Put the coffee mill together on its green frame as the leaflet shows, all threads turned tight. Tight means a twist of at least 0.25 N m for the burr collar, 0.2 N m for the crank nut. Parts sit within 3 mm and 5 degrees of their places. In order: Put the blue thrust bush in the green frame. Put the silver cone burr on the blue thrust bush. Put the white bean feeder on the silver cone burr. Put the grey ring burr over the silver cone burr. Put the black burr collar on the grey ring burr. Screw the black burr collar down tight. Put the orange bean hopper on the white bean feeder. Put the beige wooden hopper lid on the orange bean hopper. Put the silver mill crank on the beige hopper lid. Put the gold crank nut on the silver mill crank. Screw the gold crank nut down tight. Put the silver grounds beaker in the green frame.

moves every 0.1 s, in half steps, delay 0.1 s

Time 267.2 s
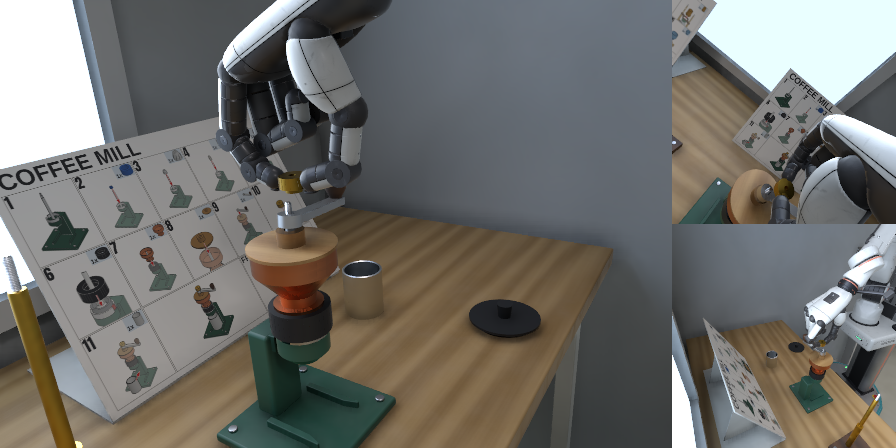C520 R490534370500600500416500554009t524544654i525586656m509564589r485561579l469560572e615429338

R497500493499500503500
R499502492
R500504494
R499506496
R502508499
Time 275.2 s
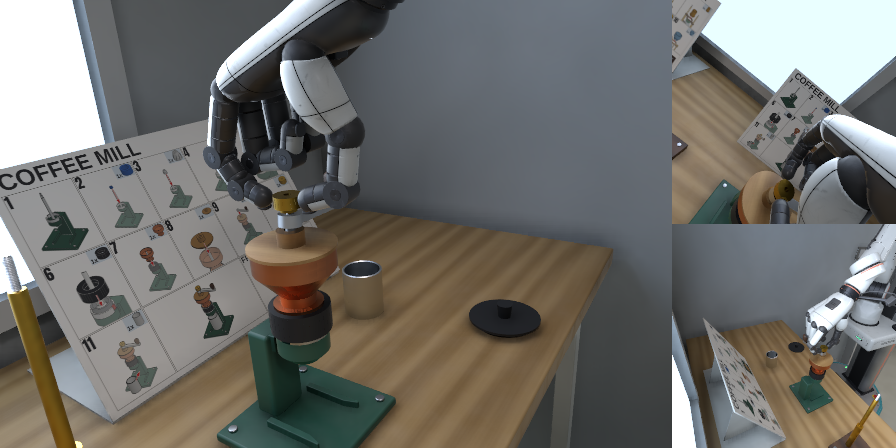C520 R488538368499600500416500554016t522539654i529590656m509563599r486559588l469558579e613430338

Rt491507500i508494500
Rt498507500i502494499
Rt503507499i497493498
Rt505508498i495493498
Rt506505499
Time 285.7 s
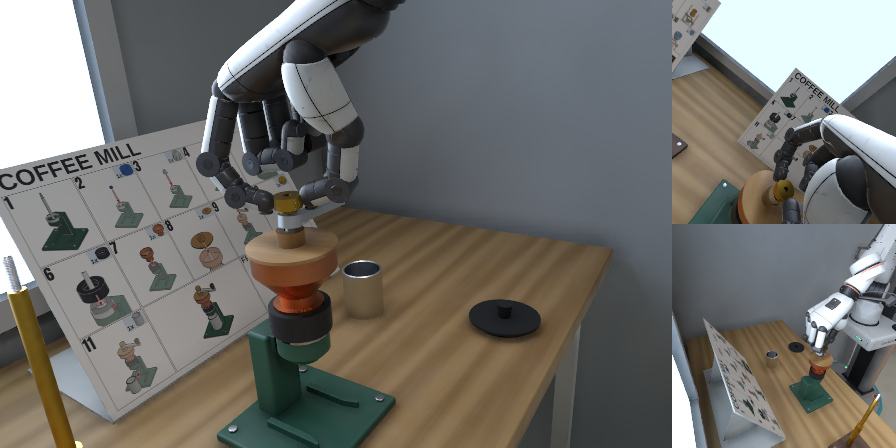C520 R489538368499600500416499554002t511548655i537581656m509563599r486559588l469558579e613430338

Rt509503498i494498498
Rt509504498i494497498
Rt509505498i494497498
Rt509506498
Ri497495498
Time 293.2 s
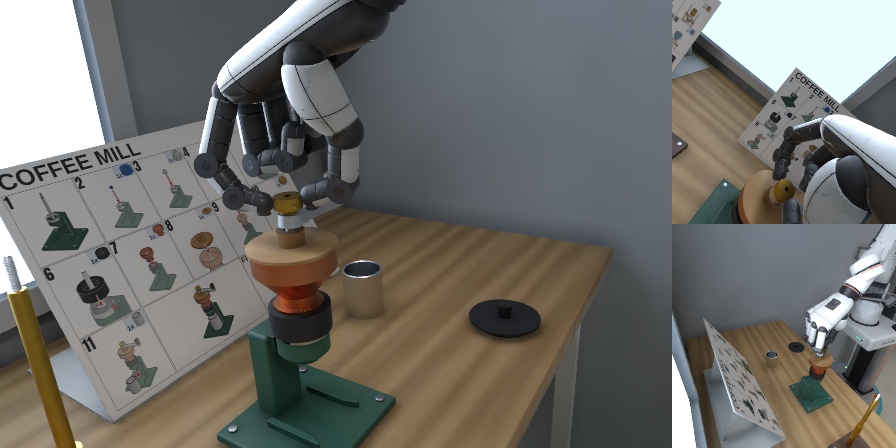C520 R489538368499600500416500554003t510548654i539581656m509563599r486559588l469558579e613430338

Rt506504498i496497498
Rt507503498i495497498
Rt508503498i494497498
Rt509504498i494497498
Rt509504498i494497498
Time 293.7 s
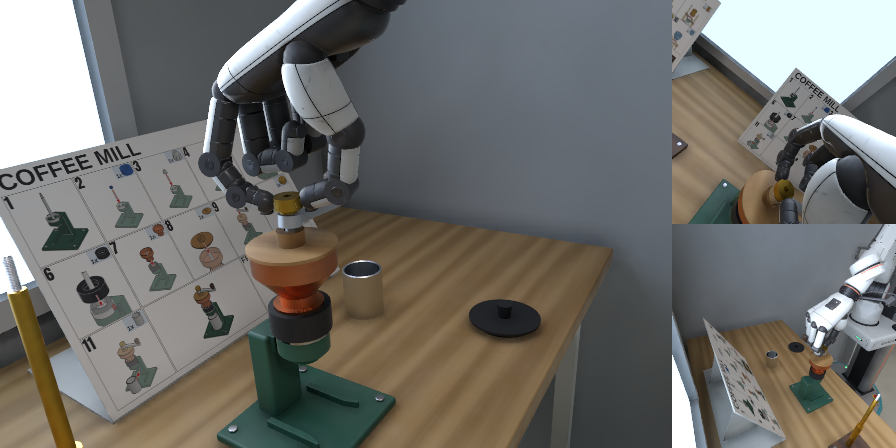C520 R489538368499600500416499554005t514546655i535582657m509563599r486559588l469558579e613430338

Rt509505497i495496497
Rt508506497i496496497
Rt505501499i498501499
Rt503498500i499503500
Rt501496500i500505500
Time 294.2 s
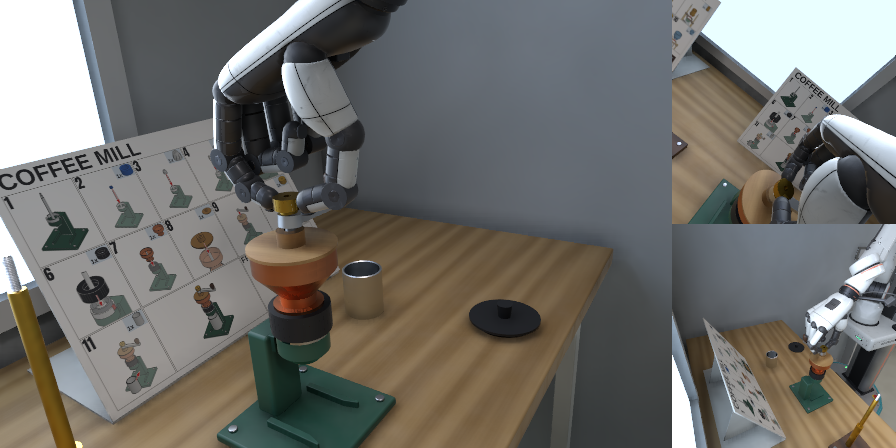C520 R489539368499600500416500554010t523543655i525586656m509563599r486559588l469558579e613430338

Rt499497500i502503500
Rt493499500i507501500
Rt488503500i512497500
Rt486506500i512495500
Rt491506500i508494500
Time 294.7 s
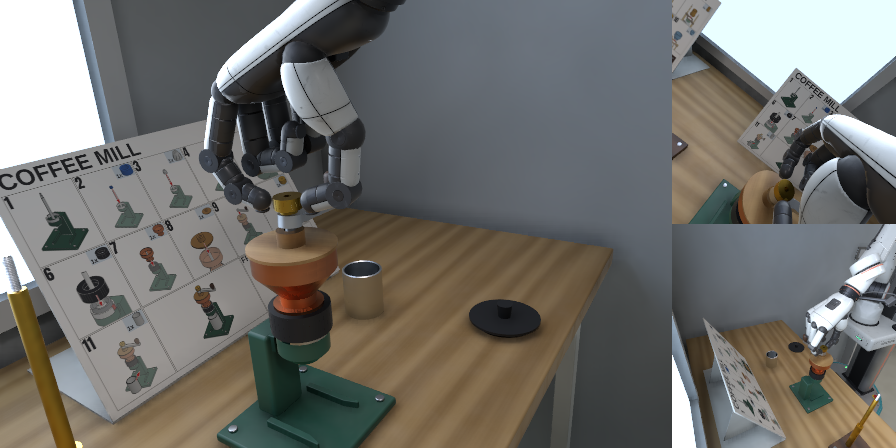C520 R488538368499600500416500554014t517540655i533589656m509563599r486559588l469558579e613430338

Rt498506499i502494499
Rt503507498i497493498
Rt505508498i495493498
Rt505506499
Rt506504499i497497499
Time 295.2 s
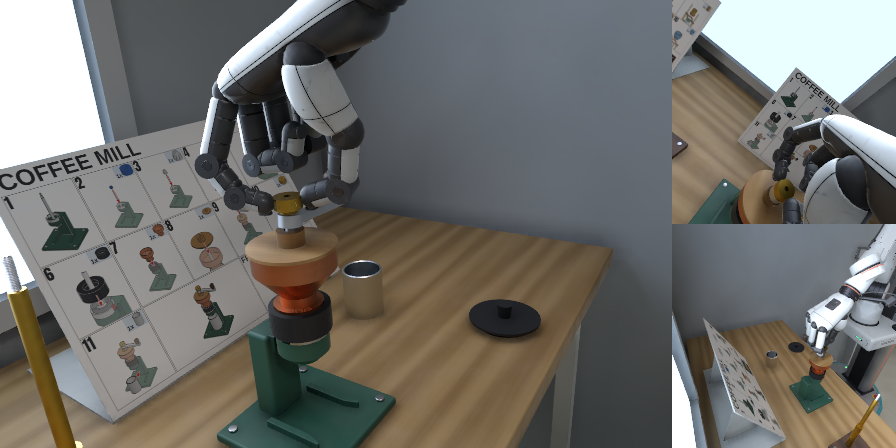C520 R489538368499600500416500554002t510548654i538580656m509563599r486559588l469558579e613430338

Rt507504498i496497498
Rt508503498i495498498
Rt509503498i494498498
Rt509504498i494497498
Rt509505498i494497498
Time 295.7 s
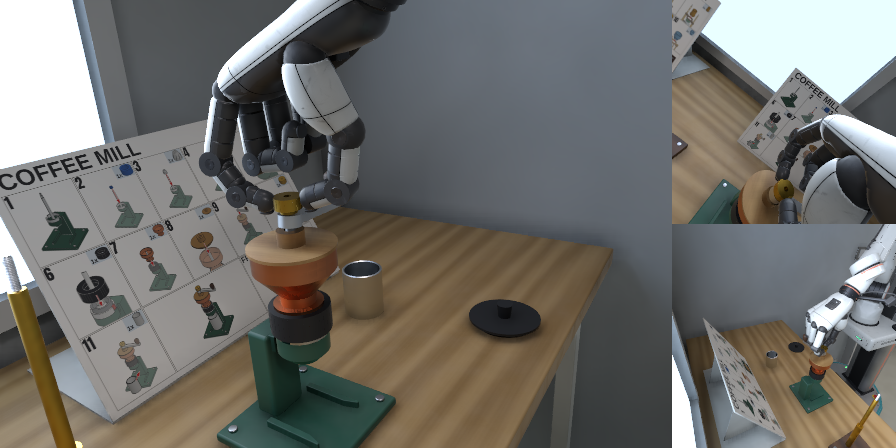C520 R489538368499600500416499554006t516545655i533583657m509563599r486559588l469558579e613430338

Rt508506497i495496497
Rt507506497
Rt503499499i498501499
Rt502496500i500504500
Ri501505500
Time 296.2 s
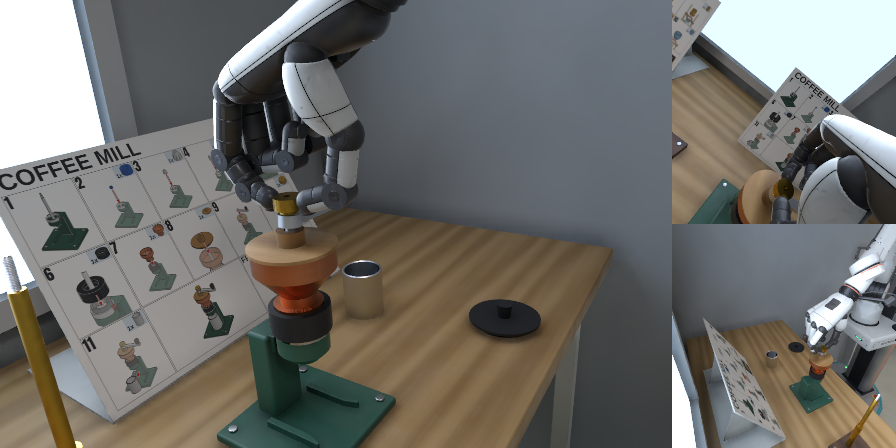C520 R489538368499600500416500554010t523543655i525586656m509563599r486559588l469558579e613430338

Rt496498500i505503500
R503500501t490501500i510499500
Rt486505500i513495500
Rt488506500i510494500
Rt495506499i504494499
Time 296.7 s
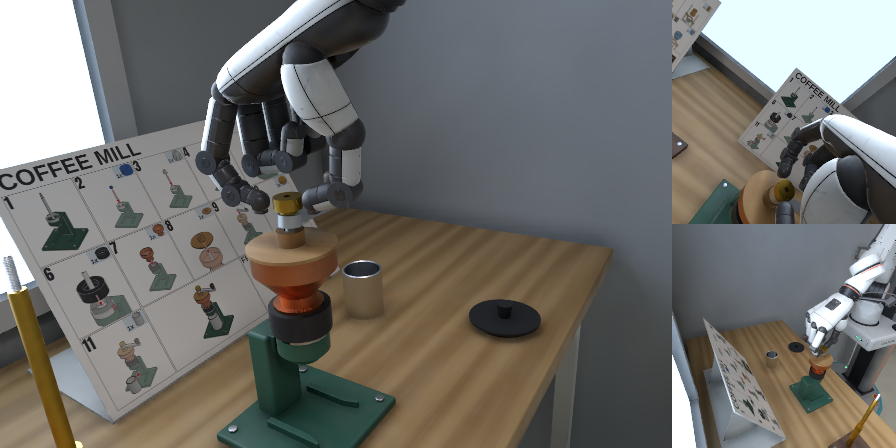C520 R488539368499600500416500554012t514541655i536588656m509563599r486559588l469558579e613430338

Rt501507499i498493499
Rt505508498i495493498
Rt506506499
hold
Rt506504499i496497499
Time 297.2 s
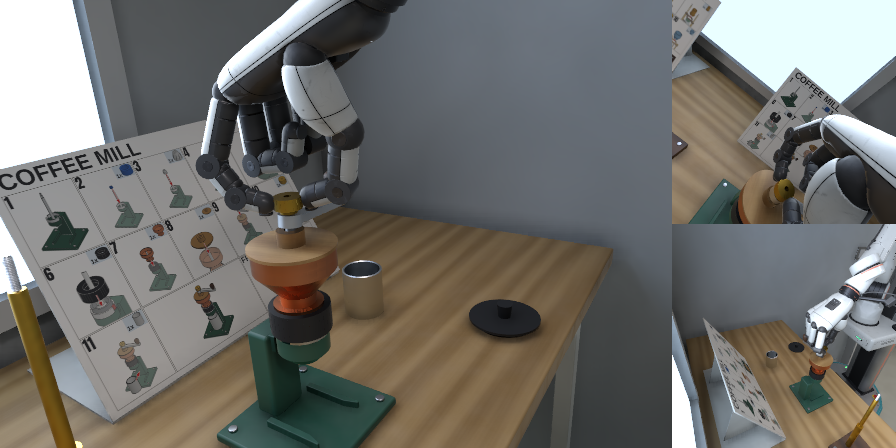C520 R489539368499600500416500554002t511549654i538581656m509563599r486559588l469558579e613430338

Rt507503498i495497498
Rt509503498i495498498
Rt510503498i495497498
Rt510504498i494497498
Rt509505498i494496498
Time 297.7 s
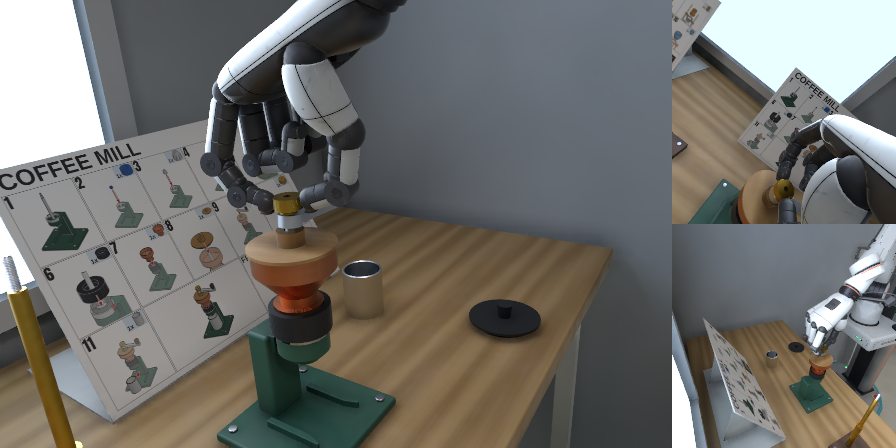C520 R489539368499600500416500554007t516545655i532584657m509563599r486559588l469558579e613430338

Rt508506498
Rt504500499i498501499
Rt502498499i499504499
Rt502496499i500505500
Rt498498499i502503500
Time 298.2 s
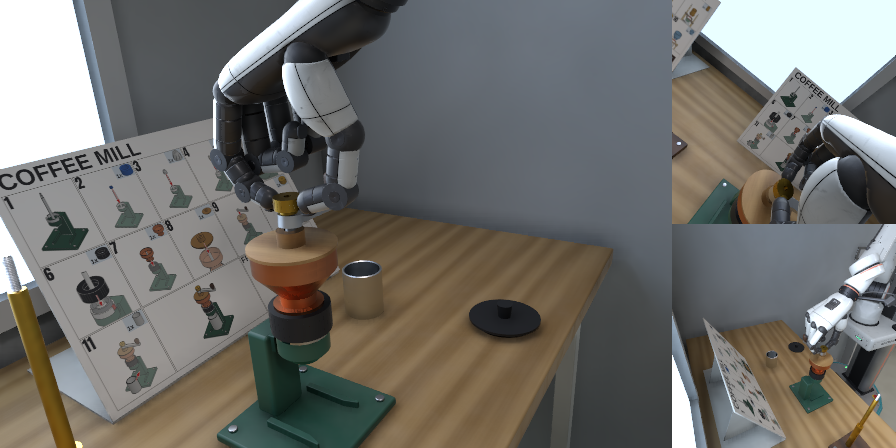C520 R489539368499600500416500554012t524542655i525587656m509563599r486559588l469558579e613430338

Rt492500500i508500500
Rt487504500i512497500
Rt487506500i513495500
Rt492506500i507494500
Rt499506500i501493499
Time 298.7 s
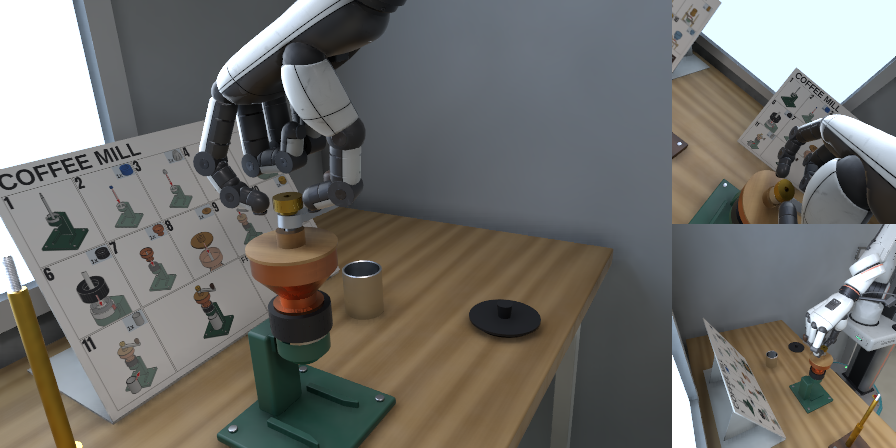C520 R488539368499600500416500553010t512543654i538587656m509563599r486559588l469558579e613430338

Rt504507499i496492498
Rt505508499i495493498
Rt506505499i496496499
Ri496497498
Rt507504498i496497498
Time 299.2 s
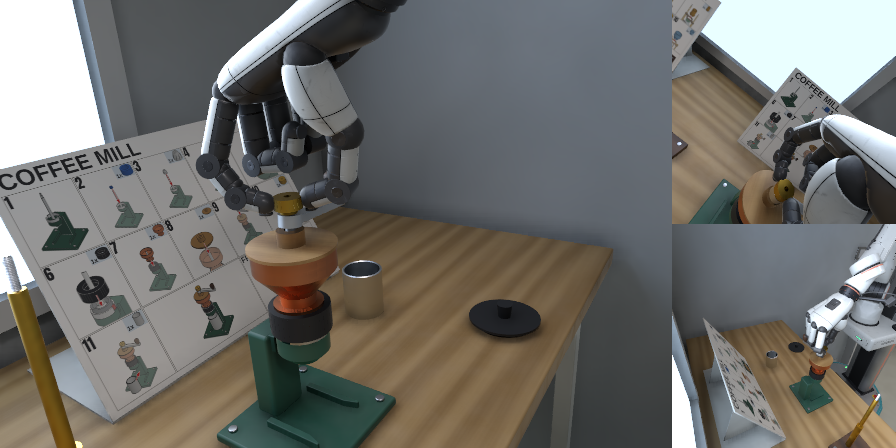C520 R489539368499600500416500554002t510548655i538580656m509563599r486559588l469558579e613430338

Rt508503498i495497498
Rt509503498i494497498
Rt510504497i494497497
Rt510505497i495496497
Rt509506497i496496497
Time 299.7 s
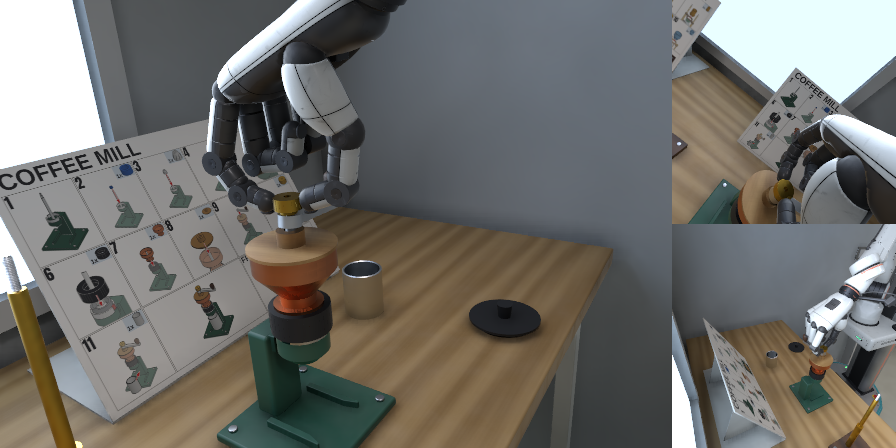C520 R489538368499600500416500554008t518544655i531584657m509563599r486559588l469558579e613430338

hold
Rt503499500i498502500
Rt501496500i499505500
Rt500496500i501505500
Rt495498500i506502500
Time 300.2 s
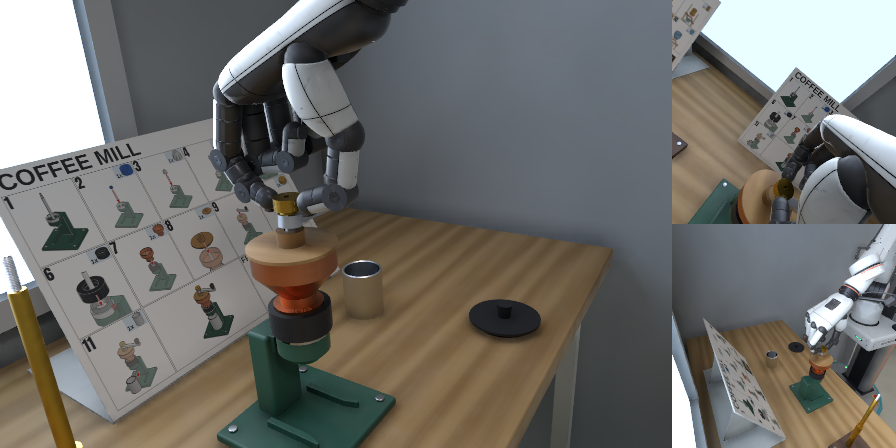C520 R489539368499600500416500554012t524542655i525587656m509563599r486559588l469558579e613430338

Rt489502500i511498500
Rt486505500i513495500
Rt489507500i509494500
Rt496507499i503494499
Rt502507499i497493499
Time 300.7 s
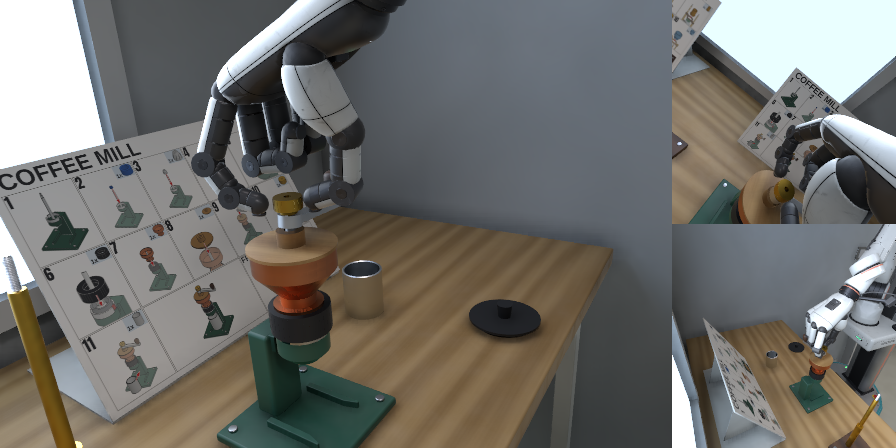C520 R488539368499600500416500553008t510544655i540585656m509563599r486559588l469558579e613430338

Rt505508498i495493498
Rt506505499
Rt506504499
Rt507504498i496497498
Rt508503498i495497498
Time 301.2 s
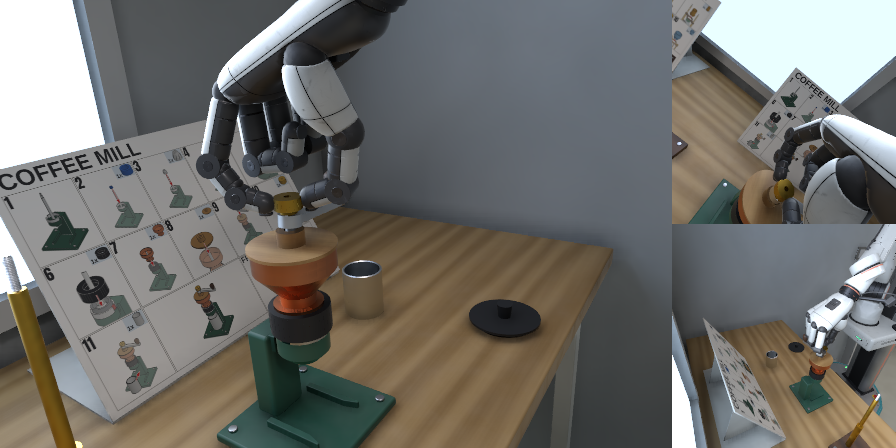C520 R489539368499600500416499554002t511548655i538581656m509563599r486559588l469558579e613430338

Rt509503498i494498498
Rt509504498i494497498
Rt509505498i494497498
Rt509505498i495496498
hold
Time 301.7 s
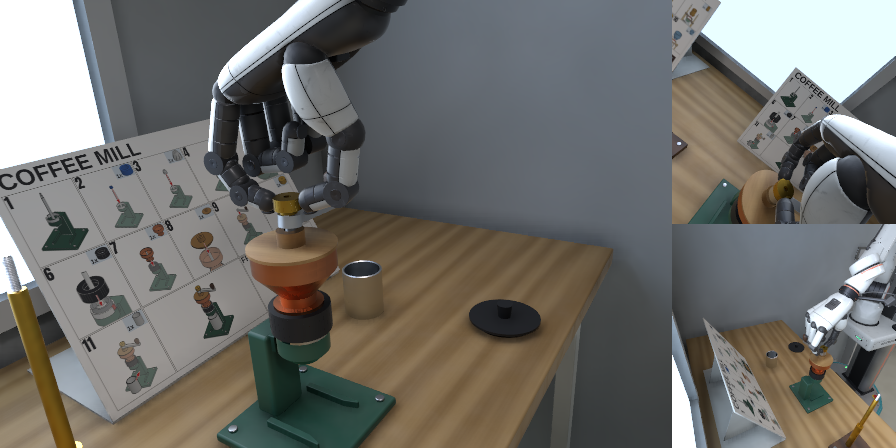C520 R489539368499600500416500554008t519544655i529584657m509563599r486559588l469558579e613430338

Rt504500499i498501499
Rt502497499i499504500
Rt501496499i500505500
Rt497498500i504503500
Rt491501500i509500500
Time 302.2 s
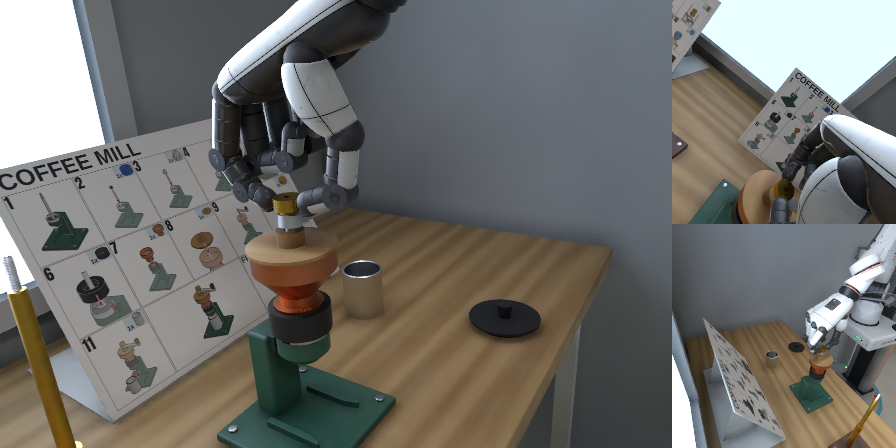C520 R489539368499600500416499554014t525540654i525589657m509563599r486559588l469558579e613430338

Rt486504500i512496500
Rt487506500i511494500
Rt494506499i506494499
Rt501507499i500494498
Rt505508499i496493498
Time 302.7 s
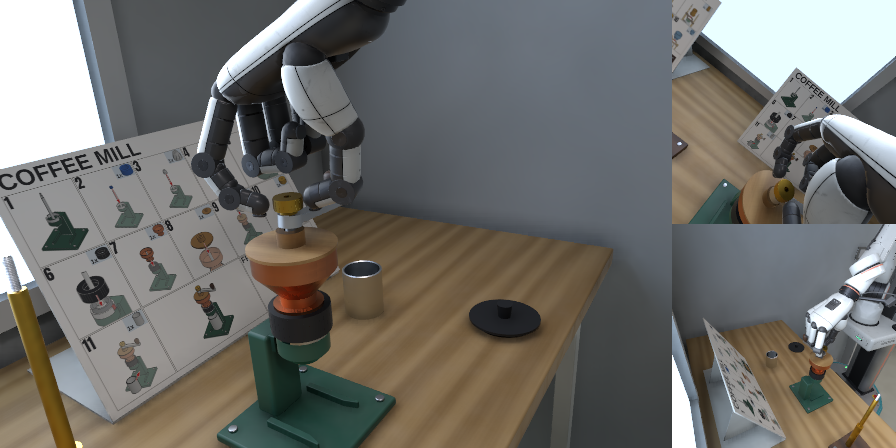C520 R488539368499600500416500554007t509545654i541584656m509563599r486559588l469558579e613430338

Rt506506499i495494498
Ri496496499
Rt506504499
Rt507504498i496497498
Rt508503498i494497498
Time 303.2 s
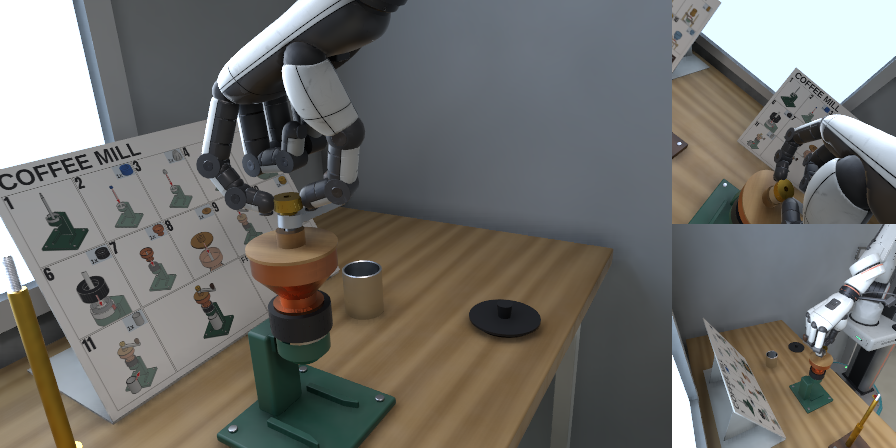C520 R489538368499600500416499554003t512548655i537581656m509563599r486559588l469558579e613430338

Rt509503498i494498498
Rt509504498i494497498
Rt509505498i495496498
Rt508506498i496496498
Rt505500499i497501499
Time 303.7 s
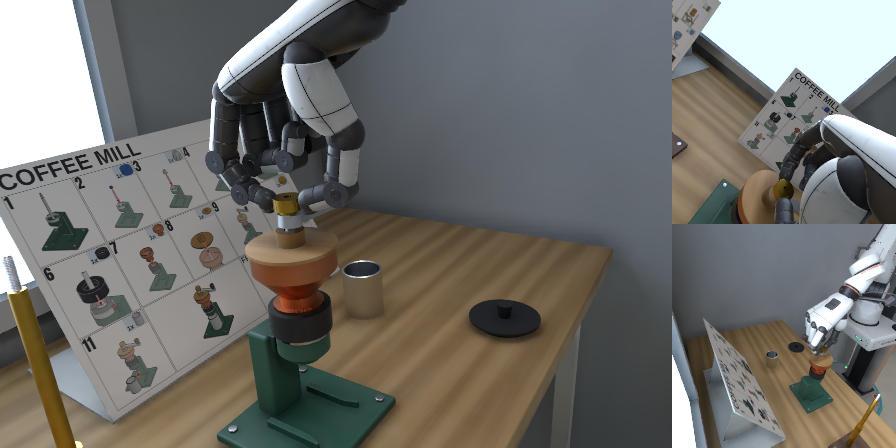C520 R489538368499600500416500554009t520544655i528585657m509563599r486559588l469558579e613430338

Rt503498499i499503500
Rt502496499i500505500
Rt499497500i502504500
Rt493499500i506501500
Rt487503500i511497500
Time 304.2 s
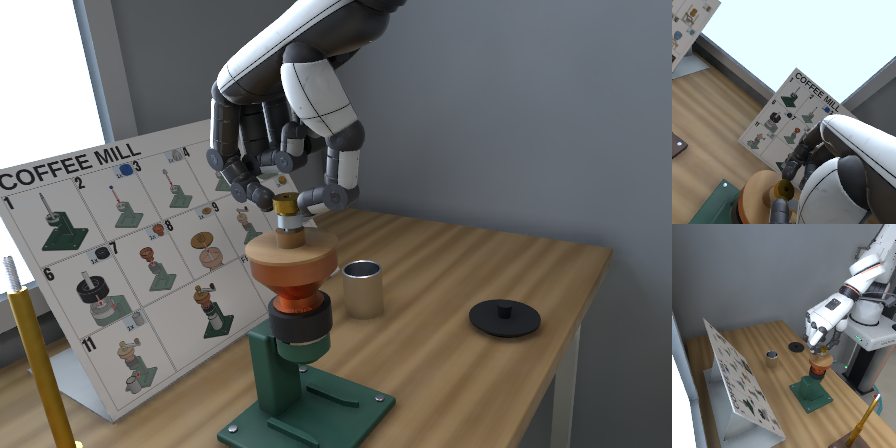C520 R489539368499600500416500554014t525540654i526589657m509563599r486559588l469558579e613430338

Rt486506500i512494500
Rt491507500i508494500
Rt498507499i502494499
Rt503507499i497493498
Rt506508499i496493498
